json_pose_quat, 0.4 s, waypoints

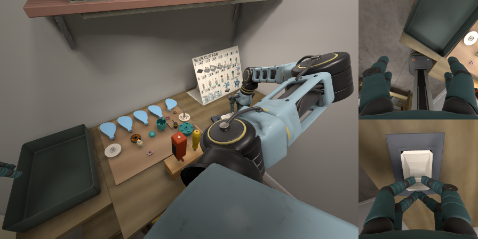R 81 -721 889, 5 -2 -100, 69 -72 5, 6, tips 18 -11 129, 19 11 130, -19 4 130, -19 -4 130. L 509 49 1080, 0 0 -100, 0 -100 0, 112, tips 19 66 131, 19 -66 131, -19 -66 131, -19 66 131. Base. Head -62 45. Camera 90 -70 1400, 33 -63 -71, -88 -47 0
{"right": {"position": [0.081, -0.721, 0.889], "rotation": [0.018, 0.928, 0.371, 0.018], "gripper": 0.006, "thumb": [0.018, -0.011, 0.129], "index": [0.019, 0.011, 0.130], "middle": [-0.019, 0.004, 0.130], "ring": [-0.019, -0.004, 0.130]}, "left": {"position": [0.509, 0.049, 1.080], "rotation": [0.000, 1.000, 0.000, -0.001], "gripper": 0.112, "thumb": [0.019, 0.066, 0.131], "index": [0.019, -0.066, 0.131], "middle": [-0.019, -0.066, 0.131], "ring": [-0.019, 0.066, 0.131]}, "base": [0.000, 0.000, 0.000], "head": [-1.081, 0.784]}

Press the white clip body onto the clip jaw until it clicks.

{"right": {"position": [0.080, -0.720, 0.872], "rotation": [0.015, 0.928, 0.371, 0.014], "gripper": 0.000, "thumb": [0.019, 0.020, 0.108], "index": [0.019, -0.034, 0.090], "middle": [-0.019, -0.036, 0.089], "ring": [-0.019, 0.037, 0.090]}, "left": {"position": [0.509, 0.048, 1.081]}}
